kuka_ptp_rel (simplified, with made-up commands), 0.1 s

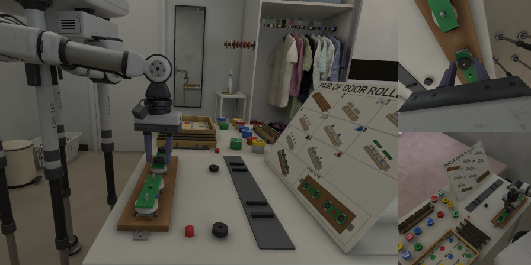R joints 99 99 -94 122 -84 81 103, 564 -259 55, 1 0 -100, -99 -14 -1, 40. Torso joints 552. Base. Camera 792 -794 274, -22 94 -25, 97 23 4

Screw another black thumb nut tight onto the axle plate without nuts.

PTP_REL {A1 -0.74, A2 0.34, A3 1.06, A4 -0.37, A5 0.76, A6 0.96, A7 -8.99}
